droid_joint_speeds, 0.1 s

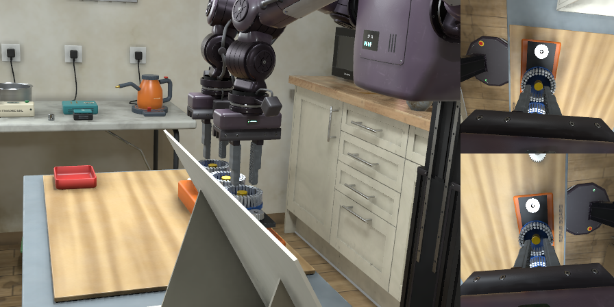R joints 110 20 -120 102 -63 13 81, 458 -71 136, 0 1 -100, -100 1 0, 23. L joints 109 27 -119 104 -67 11 74, 461 109 136, 0 0 -100, 100 -1 0, 23. Torso joints 788. Base. Camera 828 1040 435, -33 -91 -25, -94 33 5

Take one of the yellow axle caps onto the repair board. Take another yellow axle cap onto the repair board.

[-0.16, -0.13, -0.07, -0.10, 0.06, -0.18, 0.02, 0.79, -0.16, -0.05, -0.06, -0.09, 0.10, -0.12, -0.03, 0.79, 0.001, 0.000, 0.000, 0.00]
